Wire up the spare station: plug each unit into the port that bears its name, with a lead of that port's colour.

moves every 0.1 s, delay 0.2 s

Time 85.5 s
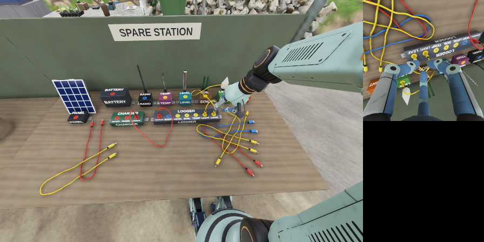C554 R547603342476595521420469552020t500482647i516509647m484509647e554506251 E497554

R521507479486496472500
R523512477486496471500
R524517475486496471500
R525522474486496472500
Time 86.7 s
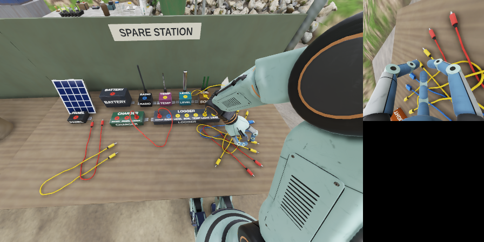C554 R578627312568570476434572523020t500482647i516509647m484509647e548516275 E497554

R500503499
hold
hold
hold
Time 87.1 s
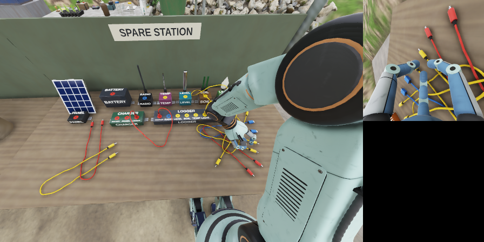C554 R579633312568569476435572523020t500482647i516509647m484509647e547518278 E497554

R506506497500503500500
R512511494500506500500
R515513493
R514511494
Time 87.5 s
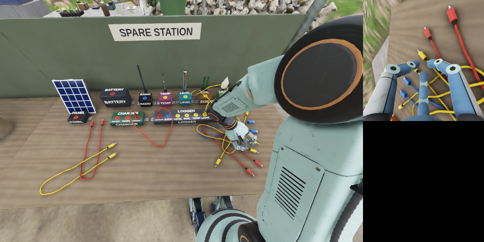C554 R581635311567570473435572525020t500482647i516509647m484509647e548518279 E497554

R510511495
R506511498
R502509499
R500505499
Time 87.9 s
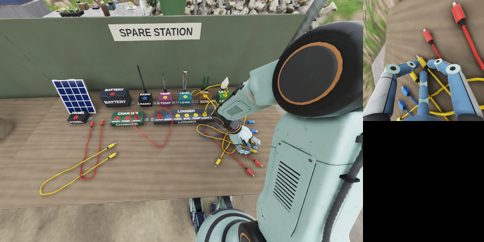C554 R586640308566570472436572527020t500482647i516509647m484509647e550520282 E497554

R501504499i500504501
Ri501505501m500505501
Ri501506502m499506502
Ri501507502m499507502
Ri489497499m511497499
Ri481493491m519493491
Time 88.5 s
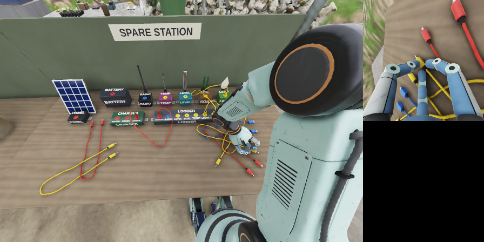C554 R586641308566570472436572527017t500482647i515505645m485505646e550521284 E497554

Ri483494491
Ri487497493m512498493
Ri488500494m512501495
hold
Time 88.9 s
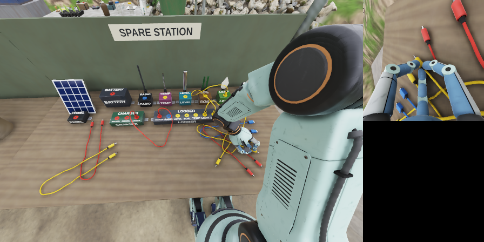C554 R586641308566570472436572527008t500482647i509501644m491501644e550522284 E497554

hold
hold
hold
hold
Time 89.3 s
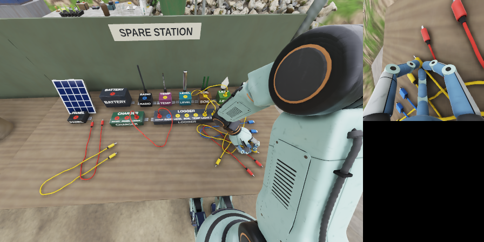C554 R586641308566570472436572527008t500482647i509501644m491502644e550522284 E497554

R498484500
R496467500501501500500
R491456498507504502500
R485453496513507504500
R479454495519511507500
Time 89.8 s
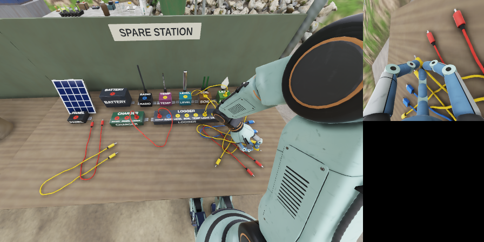C554 R585632308565570473436571529008t500482647i509502644m491502644e550518278 E497554

R475458494522514510500
R471464493522515513500
R468468493521515514500
R466471493519516516500
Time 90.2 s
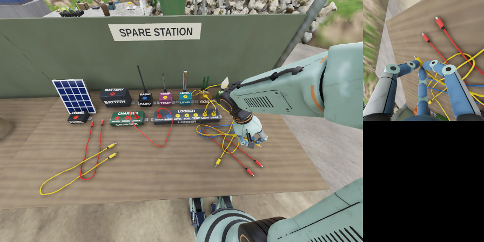C554 R575614306552584486436550558008t500482647i509502644m491502644e552506253 E497554

R463474492518517518500
R461478491515517519500
R458481491512517521500
R456484491509518522500
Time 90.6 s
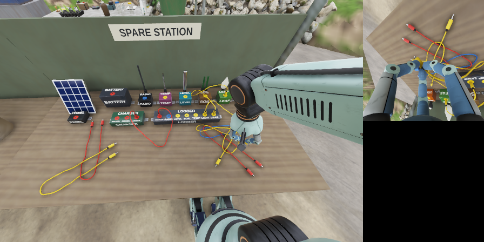C554 R559602303529596502445515582008t500482647i509502644m491502644e557503228 E497554

R456488491506519523500
R454491491502519523500
R454494490499519523500
R454497491495519522500
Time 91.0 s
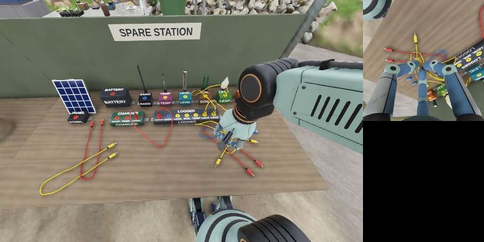C554 R539595299499599510470490595008t500482647i509502644m491502644e562504215 E497554

R453500491491519522500
R454504491487519520500
R455508491485519518500
R456511491483519516500
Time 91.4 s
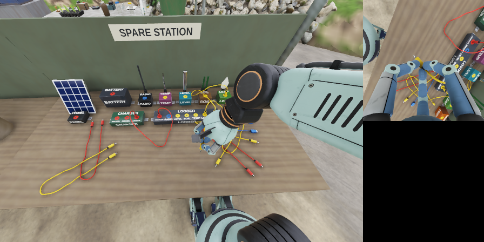C554 R518594295471596506501494600008t500482647i509502644m491502644e564505213 E497554

R457513491480519514500
R459516492478518512500
R459520492476518510500
R460524492475519507500
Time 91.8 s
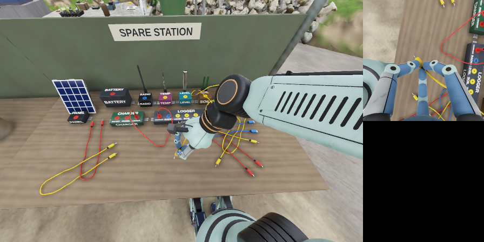C554 R499598290451587493527523594008t500482647i509502644m491502644e563504223 E497554

R463526492475518505500
R465530493474518503500
R467535493474517501500
R470540493476515498500
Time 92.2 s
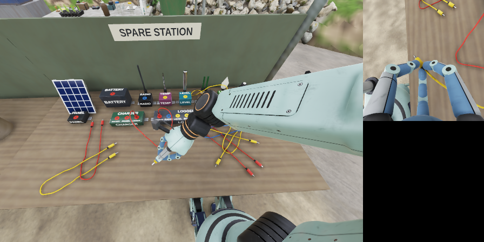C554 R482608286440577478546556569008t500482647i509502644m491502644e557504241 E497554

R473544493479513497500
R478548494487508498500
R484548496
R491541497
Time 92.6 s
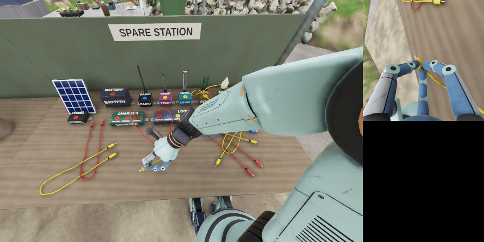C554 R470625282436569467559572537008t500482647i509502644m491502644e544510262 E497554

R496532499
R499517500
hold
hold
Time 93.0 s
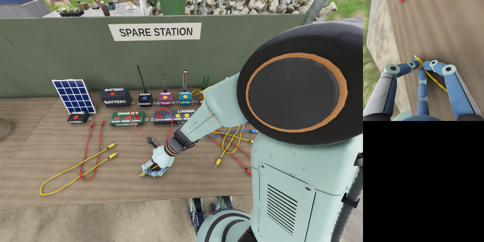C554 R466640281436569466559572535008t500482647i509502644m491502644e534518275 E497554

hold
Ri507508503m492507503
R501497500i509509503m491509503
R504483501i509509503m490508503
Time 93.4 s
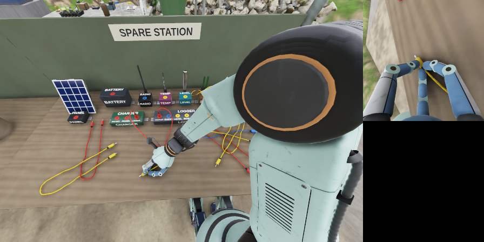C554 R466641282436569466560572535008t500482647i509502644m491503644e533519276 E497554

R508467503500499500500i504503501m495504501
R515457505504493503500i500499500m500500499
R522454507508487506500m502498499
R532456509510482506500
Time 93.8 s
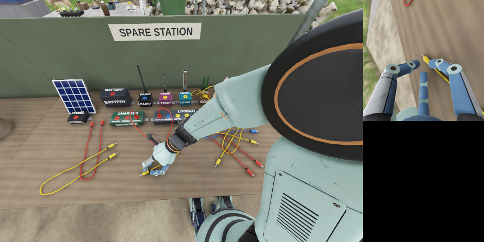C554 R469631282436569466558572537023t500482647i517511647m482511647e537515271 E497554

R540464510510481504500
R547471512509483502500
R552476513508486500500
R555484513505490497500
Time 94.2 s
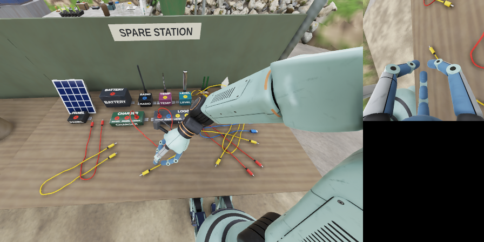C554 R484613286440569461541569560020t500482647i516509647m484509646e548508258 E497554

R556490513502494495500
R557495514500497494500
R560501515498499493500
R559507515494502493500
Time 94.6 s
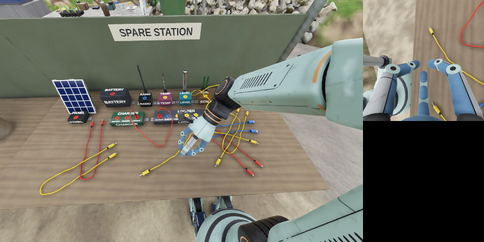C554 R508607292447574459535563569020t500482647i516509647m484509646e552506251 E497554

R558513515492503494500
R556520514489504495500
R553527513488504497500
R547536512491503498500
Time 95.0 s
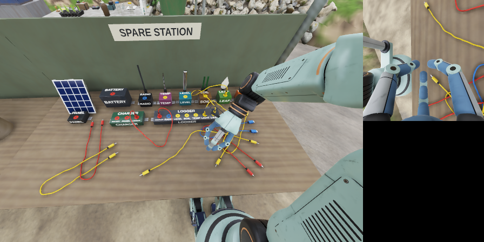C554 R533610298452575454543566562020t500482647i516509647m484509646e554508258 E497554

R538541510494502499500
R525540506
R513534503
R504521501
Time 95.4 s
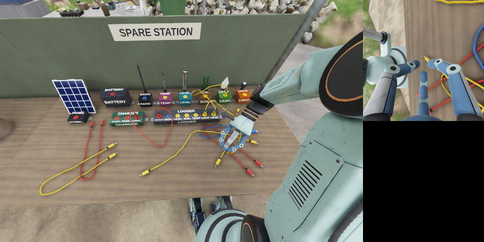C554 R551625302451569447546573551020t500482647i516509647m484509646e562517277 E497554

R501509500
R500503500
hold
R500501500
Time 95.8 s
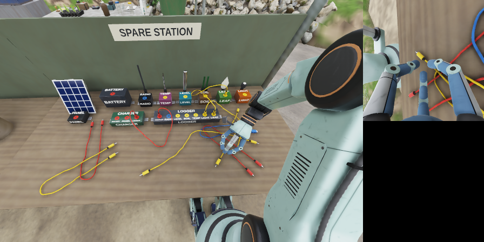C554 R553632303451569447546572551020t500482647i516509647m484509646e565522284 E497554

hold
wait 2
R495505494500495500500
R489510488500491500500
R487512486500493500500
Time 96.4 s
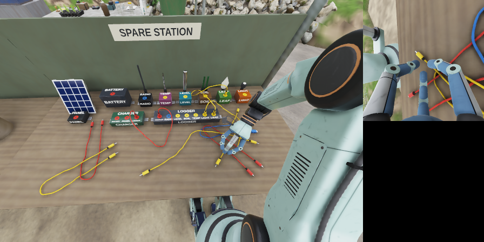C554 R553633303451569447547572551020t500482647i516509647m484509646e565522284 E497554

R490512487
R494511491
R497511496
R498508498
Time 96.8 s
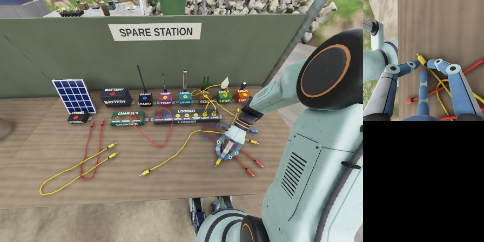C554 R549638297457569442542572555020t500482647i516509647m484509646e562523285 E497554

R499505500
Ri500503501m500503501
Rm500505502
Ri501506502
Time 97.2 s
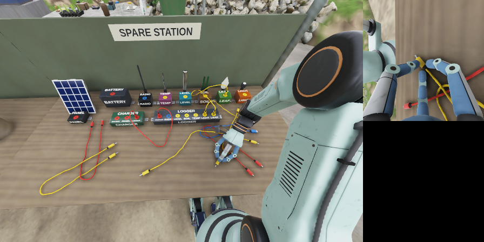C554 R548641296456569442542572555017t500482647i515505646m485505645e562524287 E497554

Ri501507502m499507502
Ri489497499m511497499
Ri481493491m521494490
Ri483494491m519495490
R500501500i487498493m514498492
Rm513500493
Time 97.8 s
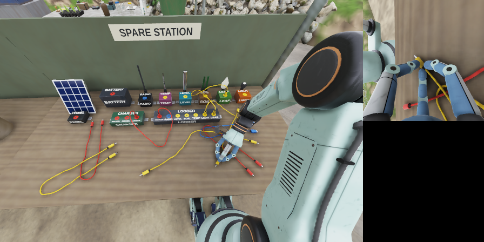C554 R548641296457569443542572555008t500482647i509503645m491503645e562524287 E497554

Ri488500495m512501494
hold
hold
hold
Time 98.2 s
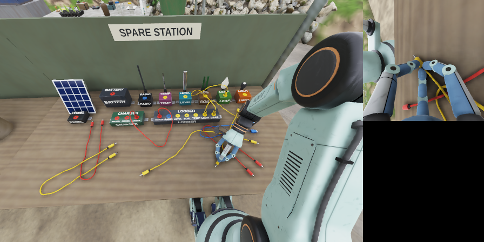C554 R548641296456569442542572555007t500482647i509502644m492502644e562524287 E497554

hold
R505484501501499499500
R511468502503497498500
R518462503511490496500
R525464503517483493500
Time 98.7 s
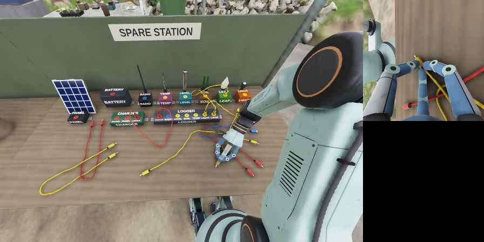C554 R548639296457570443542572556008t500482647i509502644m492502644e562523285 E497554

R531468504518477491500
R535474505517474490500
R537481506513472489500
R539487507509470488500
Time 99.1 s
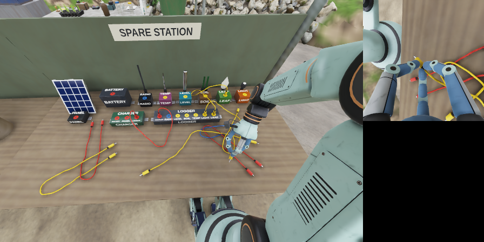C554 R559624298476584452532554578008t500482647i509502644m492503644e558512267 E497554

R539492508505469488500
R540495509502468488500
R540499509499468489500
R540502510495468489500
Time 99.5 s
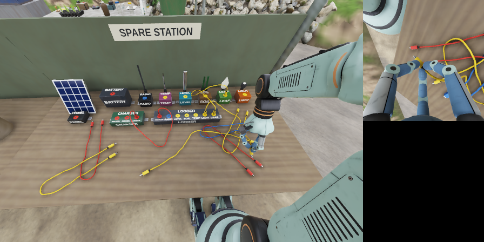C554 R577618301509592462501538593008t500482647i509503644m492503644e555508257 E497554

R539506511492469490500
R537509511490469491500
R536512511488469492500
R535515512486469492500
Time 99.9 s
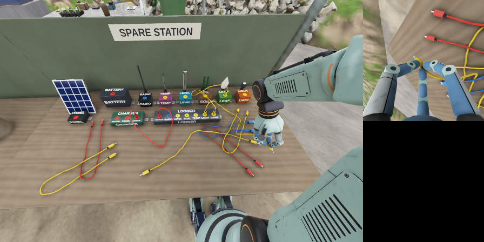C554 R595618306538587469465545582008t500482647i509503644m492503644e556509260 E497554

R533519514484471493500
R531524514482472495500
R528530513484476497500
R524534512487481498500
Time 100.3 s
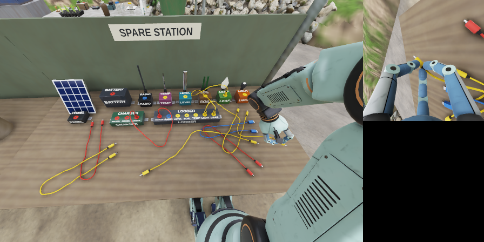C554 R611623311560576474440564548008t500482647i509503644m492503644e558513269 E497554

R516534509492489498500
R507528505
R502518502500499500500
hold
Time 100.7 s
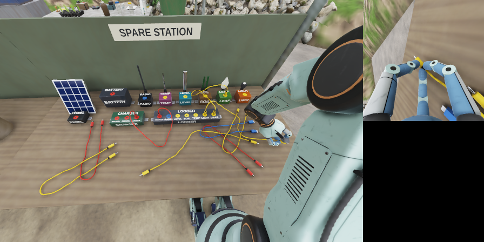C554 R621636316569569478433572518008t500482647i509503644m492503644e563521283 E497554

R500501499
hold
R501500500
R504496502500498500500
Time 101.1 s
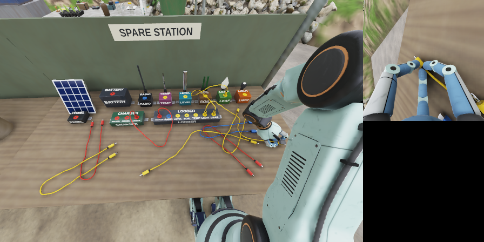C554 R622640317569569478433572517008t500482647i509503644m492503644e564524286 E497554

R507493505500497500500
R511494506500496500500
R513498507500495500500
R511503506500496500500
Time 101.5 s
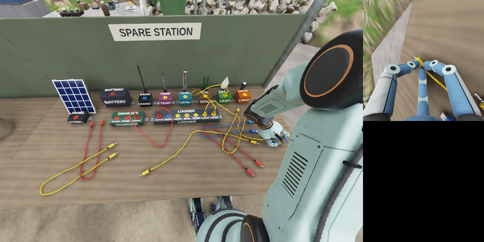C554 R623639318569569480433572516008t500482647i509503644m492503644e564523285 E497554

R508506505500497499500
R504505503500498499500
R501503501
hold
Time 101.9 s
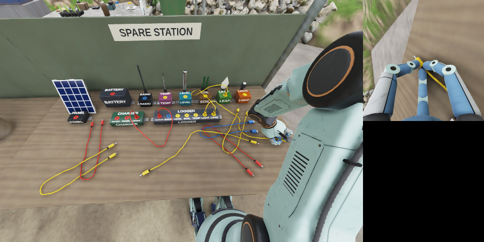C554 R628640321571569484432572512008t500482647i509503644m492503644e566524286 E497554

hold
hold
Rt500494500i514511502m486511503
R500499500i516513502m483513503
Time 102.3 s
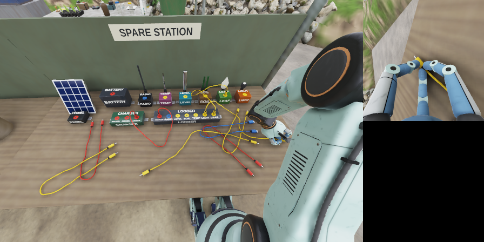C554 R628640321571569485432572511008t500482647i509503644m492503644e566524286 E497554

Ri517513502m482513503
Ri507505502m490507502
Ri504503502m494505502
hold
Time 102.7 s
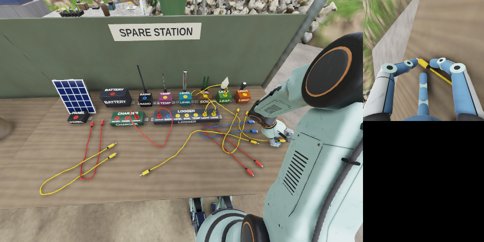C554 R628640321571569485432573511032t500477647i521512645m479511646e566524286 E497554

R498493500
R495478501m496505502
R488463505501498500500i499500500m500501500
R481455510503494499500i497498500m504497500
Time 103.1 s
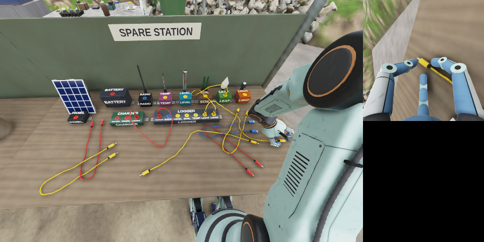C554 R627637321571569485432572511037t500476647i524514647m475515647e565523285 E497554

R473458518504490499500i497498499m504497499
R466470527504487499500
R460484535502485499500
R458498536500485500500m501499500
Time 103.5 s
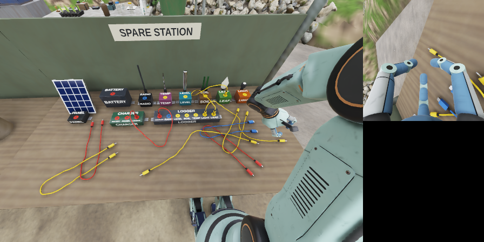C554 R618620328573569496432573507033t500476647i521513647m478513647e559515273 E497554

R458511536499486501500
R462524533497489501500
R472531526497493501500
R484531515
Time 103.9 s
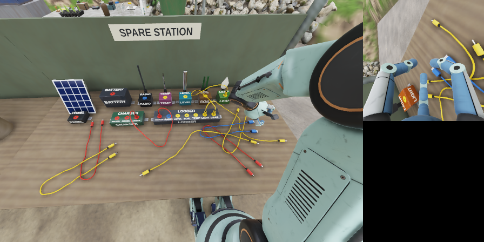C554 R600621343572569511432573492032t500476647i521512646m479512647e554515274 E497554

R493523506500499501500
R498513502
R500505500
R500501500
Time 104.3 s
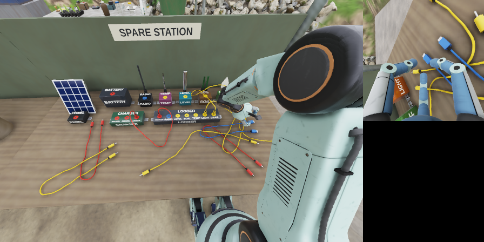C554 R594632349571569512432572488032t500476647i521512646m479512647e552522284 E497554

R500501500
hold
hold
hold
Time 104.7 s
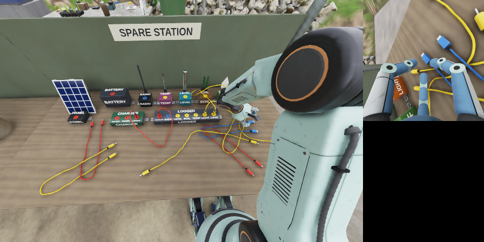C554 R594633349571570512431572488032t500476647i521512646m479512647e552522285 E497554

Rt500520496
Rt500529487
Rt500533477
Rt500529472
Rt500522475
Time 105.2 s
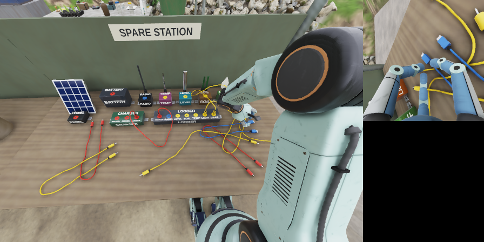C554 R594633349571570512431572488017t500499639i521512646m479512647e552522285 E497554

Rt500515481
Rt500507486
hold
Rt500500494
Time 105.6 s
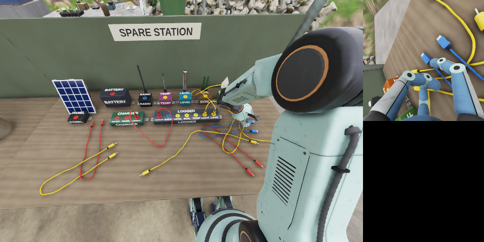C554 R594633349571570512431572488034t500527609i521512646m479512647e552522285 E497554

Rt500499496
hold
hold
R505505500500501500500
R510511500500503500500
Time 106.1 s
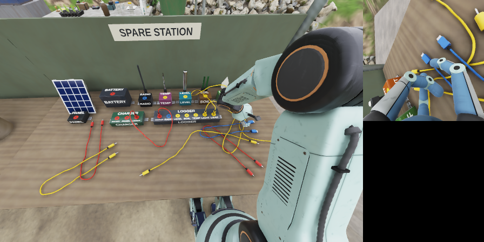C554 R594633349571570512431572488034t500527600i521512646m479512647e552522285 E497554

R514513501
R514512502t500501501
R510512501
R506511500t500501502
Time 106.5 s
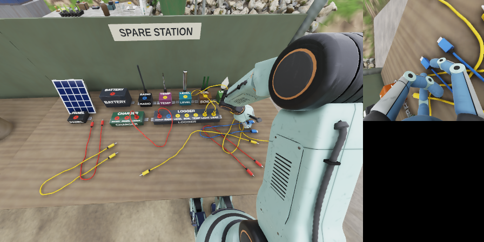C554 R598637349571570510431572490034t500527600i521512646m479512647e553525288 E497554

R502508500
R501506500
R502505501m499503501
hold
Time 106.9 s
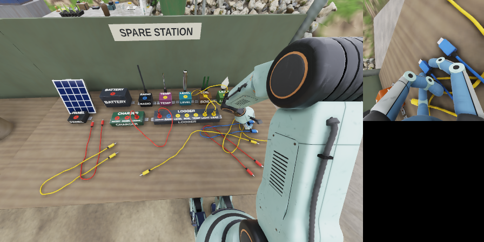C554 R600640349571570511431572490032t500529602i520509645m480509646e554527291 E497554

R502504500
Ri501505502m497505502
Ri489497501m511497501
Ri485495497m516494496
Rm514495496
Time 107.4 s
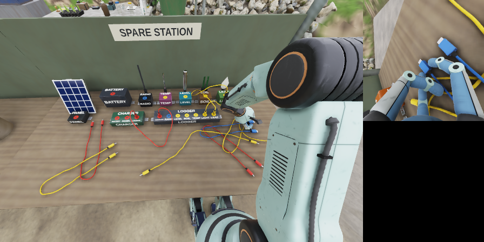C554 R600641350571570511431572490031t500529602i520508645m480508645e554527291 E497554

Ri493501498m510500496
Ri493504499m510502497
hold
Rm509501497
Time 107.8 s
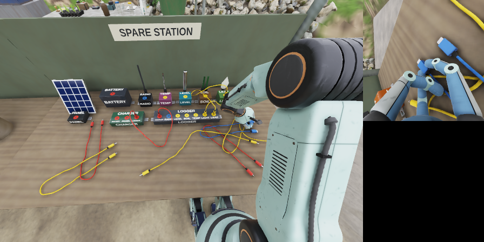C554 R600641349571570511431572490022t500529602i514503645m486503646e554527291 E497554

Ri494504499
Rt500500499
hold
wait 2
Rt500500501i489498498m512498497
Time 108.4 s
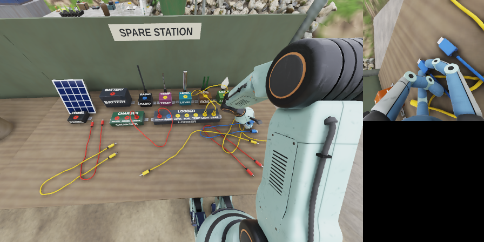C554 R600641350571570511431572490023t500529601i514504646m486504646e554527291 E497554

Ri479492487m521492487
Ri479493487
Rm521495487
Ri480498489m520499489
Ri480499490
